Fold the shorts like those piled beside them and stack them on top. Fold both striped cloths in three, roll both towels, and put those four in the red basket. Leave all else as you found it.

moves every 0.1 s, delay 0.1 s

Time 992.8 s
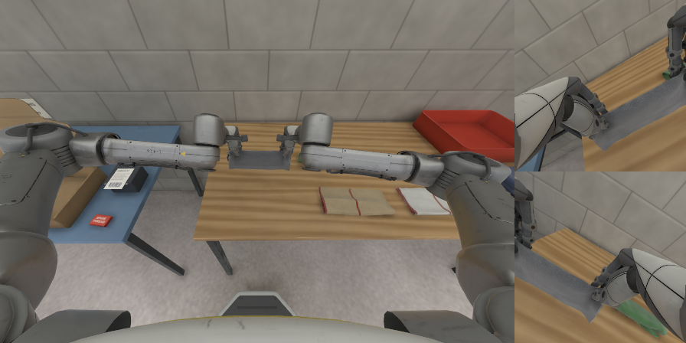C549 R525615375486598511499489599003t516538635i527556636m505559636r489549630e616579311 L479616375515598511498511401005t517461635i525440636m506440635r489445630e386564317 E500549

Rt505539481 Lt505462482
Rt505539481 Lt505462482
Rt505539481 Lt505462482
Rt505539481 Lt505462482 B500497500
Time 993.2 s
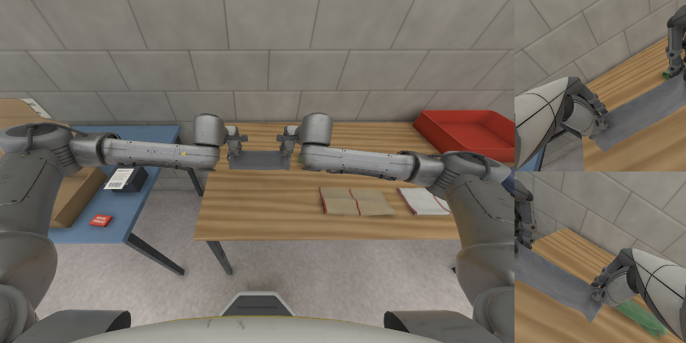C549 R525615375486598511499489599003t516538635i527556636m505559636r489549630e616579311 L479616375515598511498511401005t517461635i525440636m506440635r489445630e386564317 E500549

Rt505539481 Lt505462482 B500493500
Rt505539481 Lt505462482 B501488500
Rt505539481 Lt505462482 B501484500
Rt505539481 L501499499499500501500t505462482 B501479500
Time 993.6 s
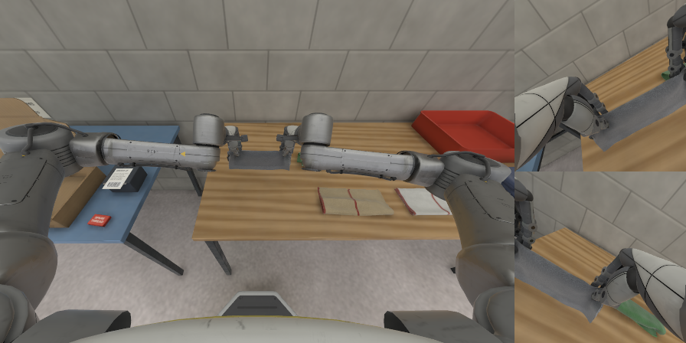C549 R525615375486598511499489599003t516538635i527556636m505559636r489549630e616579311 L480616375515598511498511401005t517461635i525440636m506440635r489445630e387564317 E500549

Rt505539481 Lt505462482 B501476500
Rt505539481 L501498499t505462482 B501472500
Rt505539481 Lt505462482 B501468500
Rt505539481 Lt505462482 B501464500
